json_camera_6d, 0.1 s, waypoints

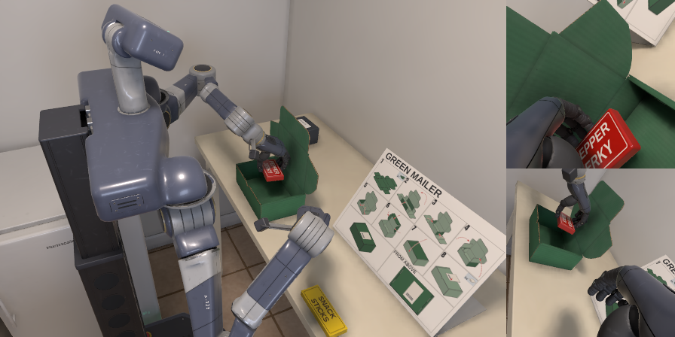R 125 172 965, 3 65 76, 20 -75 63, 72, tips 15 3 124, 21 90 126, 4 90 126, -13 91 121, -27 91 109. L 62 -3 1279, -6 64 76, -98 10 -16, 53, tips 16 -11 124, 21 -79 126, 4 -79 125, -12 -74 122, -28 -75 110. Base. Camera 881, 2 -81 -59
{"right": {"position": [0.125, 0.172, 0.965], "rotation": [-0.979, -0.132, 0.155, 0.201, -0.753, 0.627], "gripper": 0.072, "thumb": [0.015, 0.003, 0.124], "index": [0.021, 0.090, 0.126], "middle": [0.004, 0.090, 0.126], "ring": [-0.013, 0.091, 0.121], "little": [-0.027, 0.091, 0.109]}, "left": {"position": [0.062, -0.003, 1.279], "rotation": [0.176, 0.760, -0.626, -0.983, 0.098, -0.157], "gripper": 0.053, "thumb": [0.016, -0.011, 0.124], "index": [0.021, -0.079, 0.126], "middle": [0.004, -0.079, 0.125], "ring": [-0.012, -0.074, 0.122], "little": [-0.028, -0.075, 0.110]}, "base": [0.000, 0.000, 0.000]}

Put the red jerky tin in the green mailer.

{"right": {"position": [0.125, 0.172, 0.965], "rotation": [-0.979, -0.132, 0.155, 0.201, -0.752, 0.628], "gripper": 0.072, "thumb": [0.015, 0.003, 0.124], "index": [0.021, 0.090, 0.126], "middle": [0.004, 0.091, 0.126], "ring": [-0.013, 0.091, 0.121], "little": [-0.027, 0.092, 0.108]}, "left": {"position": [0.062, 0.033, 1.309], "rotation": [0.176, 0.760, -0.626, -0.983, 0.097, -0.158], "gripper": 0.039, "thumb": [0.015, -0.030, 0.122], "index": [0.021, -0.068, 0.124], "middle": [0.004, -0.072, 0.124], "ring": [-0.012, -0.072, 0.122], "little": [-0.027, -0.075, 0.109]}, "base": [0.001, 0.000, 0.000]}
